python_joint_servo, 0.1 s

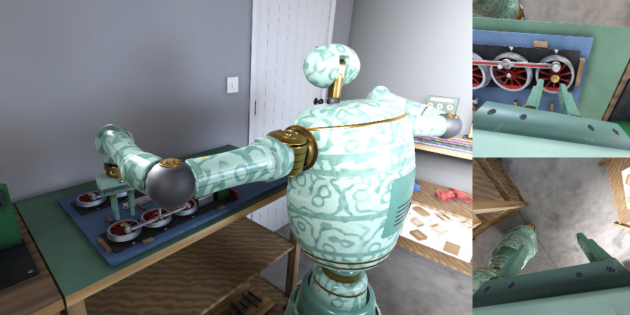R joints 106 135 -77 131 144 -130 -121, 169 -530 132, 2 -2 -100, -27 -96 1, 98. L joints 109 90 -95 99 -127 113 -38, 409 537 83, 1 0 -100, 17 99 0, 30. Torso joints 256. Base. Camera -324 817 508, 67 -66 -33, -70 -72 1
right.servo_j([1.842, 2.356, -1.340, 2.290, 2.517, -2.262, -2.113])
right.gripper.move(0.098)
left.servo_j([1.902, 1.570, -1.652, 1.730, -2.214, 1.979, -0.662])
left.gripper.move(0.030)
torso.move(0.256)
base.move(0.000, 0.000, 0.000)

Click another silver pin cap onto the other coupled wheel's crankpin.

right.servo_j([1.842, 2.356, -1.341, 2.289, 2.516, -2.262, -2.114])
left.servo_j([1.885, 1.501, -1.640, 1.773, -2.205, 1.974, -0.552])
